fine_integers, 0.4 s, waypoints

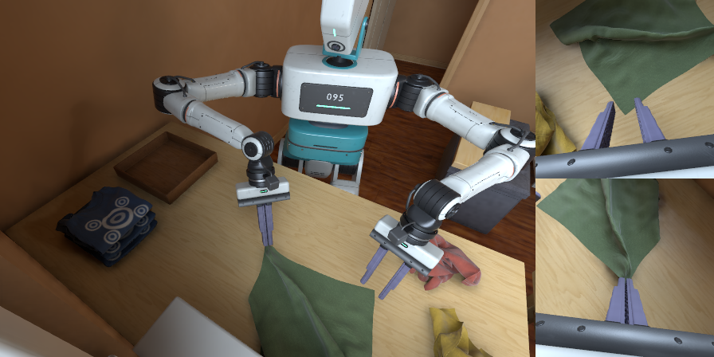R 510 -134 51, 39 16 -91, 38 -93 0, 2. L 587 138 52, 27 -21 -94, -60 -80 0, 38. Base. Camera 906 -59 690, -69 -13 -71, -18 98 0
51023,-13413,5147,-29347,-5746,-6505,220,58730,13843,5238,28353,-9483,4908,3761,0,0,0

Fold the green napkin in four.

51027,-13423,5147,-29349,-5739,-6503,370,59357,13330,1813,28256,-9601,4947,3761,-13,0,0
